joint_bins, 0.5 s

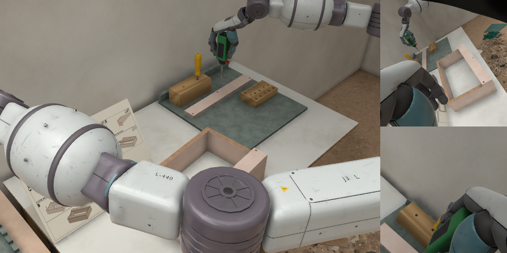R joints 77 54 -63 83 57 -61 31, 839 -409 265, 0 0 -100, 100 -3 0, 35, tips 22 30 153, 34 86 154, 10 85 155. L joints 110 53 -98 56 132 -92 -91, 749 475 406, 0 0 -100, 8 100 0, 51, tips 21 -22 153, 30 -93 155, 6 -93 155. Torso joints 547. Base. Camera 190 902 1078, 40 -66 -63, -85 -52 0

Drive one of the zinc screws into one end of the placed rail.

107 172 134 154 181 156 55 45 128 128 128 128 128 128 128 128 128 128 127 128 126 128 128 127 109 128 128 128 128 128 128 128 128 128 128 128 128 128
